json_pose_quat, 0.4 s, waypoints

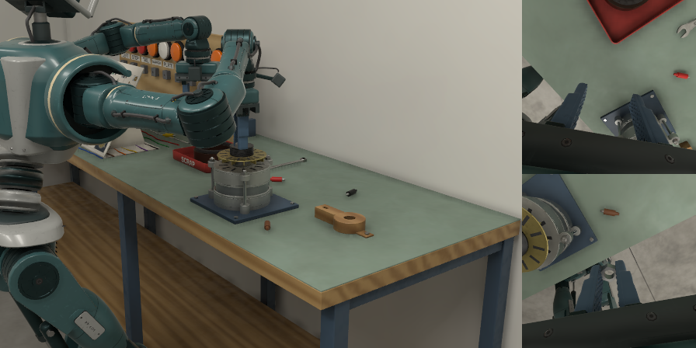R 328 -331 1051, 1 0 -100, -25 -97 0, 18. L 452 45 1052, 1 0 -100, 71 -71 1, 56. Base. Camera -467 -1500 1412, 56 77 -29, 81 -59 0
{"right": {"position": [0.328, -0.331, 1.051], "rotation": [0.001, 0.992, -0.126, 0.005], "gripper": 0.018}, "left": {"position": [0.452, 0.045, 1.052], "rotation": [0.004, 0.924, 0.382, 0.003], "gripper": 0.056}, "base": [0.000, 0.000, 0.000]}

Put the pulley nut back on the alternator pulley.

{"right": {"position": [0.377, -0.261, 1.066], "rotation": [0.004, 0.981, 0.192, 0.003], "gripper": 0.000}, "left": {"position": [0.452, 0.046, 1.052], "rotation": [0.004, 0.924, 0.383, 0.004]}}
